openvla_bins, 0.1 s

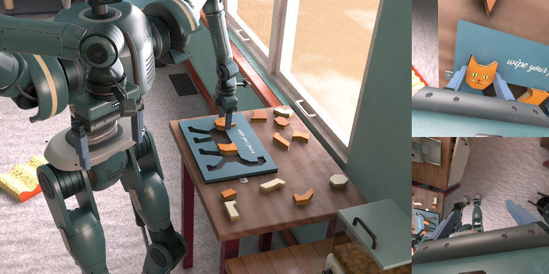R -174 22 980, -3 83 56, -69 39 -61, 110. L 69 -58 1928, -2 82 57, 30 54 -78, 58. Base. Camera 1070, 3 -83 -56

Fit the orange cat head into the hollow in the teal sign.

128 128 128 128 128 128 255 128 128 128 128 128 128 169 128 128 128
